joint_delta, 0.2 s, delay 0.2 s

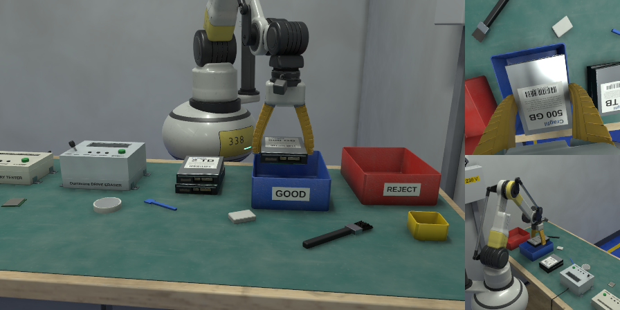R joints 19 33 141 0 90 24, 524 -171 962, 0 -1 -100, -67 -74 1, 98. Torso joints 178. Camera 1197 -859 1249, -75 60 -29, 63 78 0

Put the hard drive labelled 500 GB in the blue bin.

R481506511505502526487
